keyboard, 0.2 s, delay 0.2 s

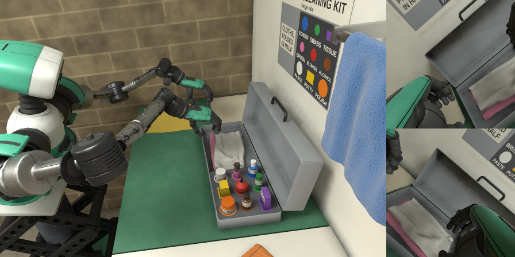R -2 553 822, 20 98 8, 95 -21 23, 40, tips 15 19 124, 21 74 126, 4 74 125, -12 74 122, -27 77 109. L -15 550 1026, 21 98 -3, -98 21 3, 40, tips 15 -19 124, 21 -74 125, 4 -74 125, -13 -74 121, -27 -77 109. Base. Camera 707, -5 55 84, 100 10 0

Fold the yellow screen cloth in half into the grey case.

B -16 8 3.7
